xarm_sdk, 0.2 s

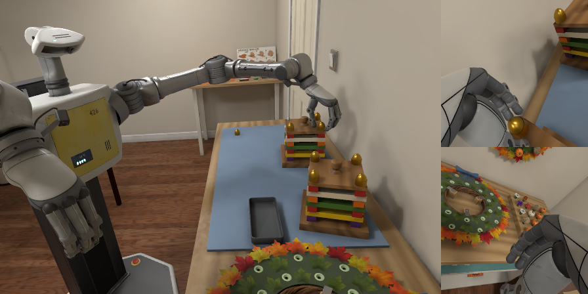R 543 -341 261, 0 0 -100, 98 -17 0, 30, tips 15 28 134, 25 73 135, 7 74 135, -11 74 132. L 772 476 170, -1 0 -100, -98 21 1, 35, tips 14 -25 134, 25 -76 136, 7 -76 135, -11 -78 132. Base. Camera 928 -536 558, -46 79 -42, 88 47 -8
right.set_servo_cartesian([542.8, -340.5, 261.2, 179.8, 0.2, 80.0])
right.set_gripper_position(243)
right.move_thumb(14.8, 27.6, 133.8)
right.move_index(24.9, 73.3, 135.5)
right.move_middle(6.6, 73.6, 135.5)
right.move_ring(-11.4, 74.3, 131.6)
left.set_servo_cartesian([771.9, 476.5, 170.1, 179.3, -0.2, -101.9])
left.set_gripper_position(290)
left.move_thumb(14.3, -24.6, 133.8)
left.move_index(25.2, -76.1, 135.5)
left.move_middle(6.8, -76.2, 135.4)
left.move_ring(-11.4, -77.6, 131.7)
base.move(0.0, 0.0, 0.0)

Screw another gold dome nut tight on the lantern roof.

right.set_servo_cartesian([544.0, -341.1, 260.3, 179.9, 0.2, 80.0])
right.set_gripper_position(246)
right.move_thumb(14.7, 27.7, 133.8)
right.move_index(24.9, 73.2, 135.5)
left.set_servo_cartesian([773.7, 475.4, 169.8, 179.7, -0.1, -76.1])
left.set_gripper_position(293)
left.move_thumb(14.1, -24.2, 134.0)
left.move_middle(6.8, -76.1, 135.0)
